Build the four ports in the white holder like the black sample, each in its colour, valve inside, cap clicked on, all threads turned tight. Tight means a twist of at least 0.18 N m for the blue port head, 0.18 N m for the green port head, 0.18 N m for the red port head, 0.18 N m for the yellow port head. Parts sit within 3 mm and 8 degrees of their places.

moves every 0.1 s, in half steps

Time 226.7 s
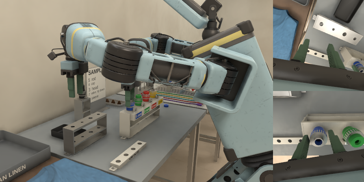C515 R495589523500600500518500598047e530526593 L447567478500600500533500595044e492526418

R500500500500388500500
R500500500498390501500
R500500500498396501500
R500500500501434502500e500500500
hold
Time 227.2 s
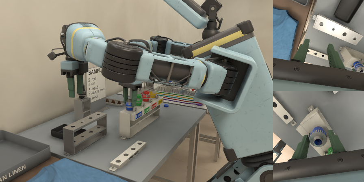C515 R495589523500600500434500575047e530529593 L447567478500600500533500595044e492526418

hold
R500502500499500498483
hold
hold
hold
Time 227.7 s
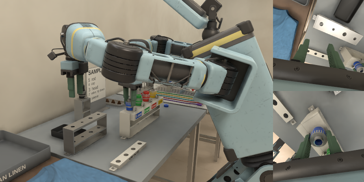C515 R495589523500600500433501574037e530529593 L447567478500600500533500595044e492526418

hold
hold
R500500500500546500490
R500500500502592499500
R500500500502610499500
R500500500500610500500e501486497
